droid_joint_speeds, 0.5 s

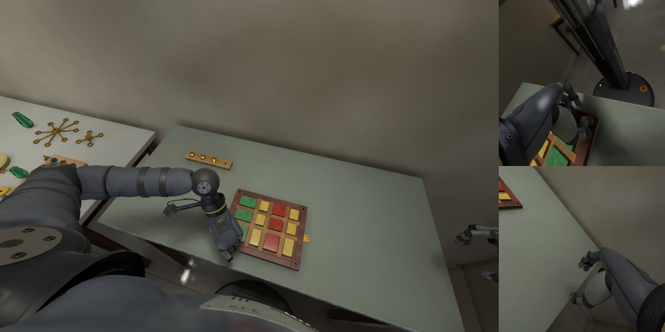R joints 74 111 -93 123 -88 35 168, 358 -443 164, 0 0 -100, 94 35 0, 54, tips 15 12 124, 24 81 126, 6 81 126, -10 40 66, -21 39 59. L joints 43 54 -79 123 88 -69 -76, 254 137 28, 0 0 -100, 72 70 0, 14, tips 17 -26 106, 17 -68 108, 6 -44 73, -10 -40 63, -21 -40 58. Torso joints 780. Base. Camera 121 21 634, 58 17 -80, 28 -96 0

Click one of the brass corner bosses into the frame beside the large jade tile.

[0.00, 0.00, 0.00, -0.01, 0.01, 0.00, -0.01, 0.44, 0.000, 0.000, 0.000, 0.000, 0.000, 0.000, 0.000, 0.000, 0.000, 0.000, 0.000, 0.000, 0.000, 0.000, 0.000, -0.03, -0.02, -0.02, -0.05, -0.03, 0.02, -0.03, 0.85, 0.000, 0.000, 0.000, 0.000, 0.000, 0.000, 0.000, 0.000, 0.000, 0.000, 0.000, 0.005, 0.000, 0.000, 0.000, -0.001, 0.000, 0.000, 0.000]
